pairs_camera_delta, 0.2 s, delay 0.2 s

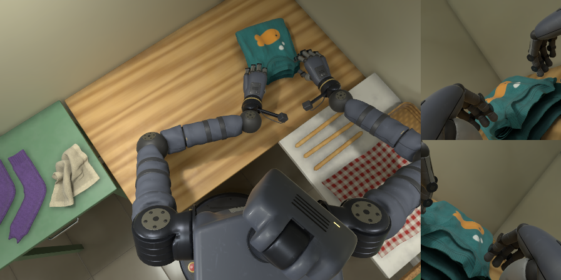R 318 -266 1234, -25 -29 92, -32 -88 -36, 29, tips 15 25 124, 21 69 125, 4 69 125, -12 70 122, -28 71 109. L 178 -218 1220, 16 -33 93, -9 93 35, 30, tips 15 -25 124, 21 -69 126, 4 -70 125, -12 -69 121, -27 -72 109. Base. Camera 1990, 0 -26 -96

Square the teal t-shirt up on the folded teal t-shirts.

R: position x=+4 y=-6 z=-36 rotation rx=-2.5 ry=+1.6 rz=+0.1 grip=+1 thumb thumb_x=+0 thumb_y=+0 thumb_z=+0 index index_x=+0 index_y=+0 index_z=+0 middle middle_x=+0 middle_y=+0 middle_z=+0 ring ring_x=+0 ring_y=+0 ring_z=+0 little little_x=+0 little_y=+0 little_z=+0 | L: position x=-1 y=-5 z=-38 rotation rx=-2.9 ry=-1.2 rz=-0.7 grip=+1 thumb thumb_x=+0 thumb_y=+0 thumb_z=+0 index index_x=+0 index_y=+0 index_z=+0 middle middle_x=+0 middle_y=+0 middle_z=+0 ring ring_x=+0 ring_y=+0 ring_z=+0 little little_x=+0 little_y=+0 little_z=+0 | base forward=+0 left=+0 turn_left=+0.0
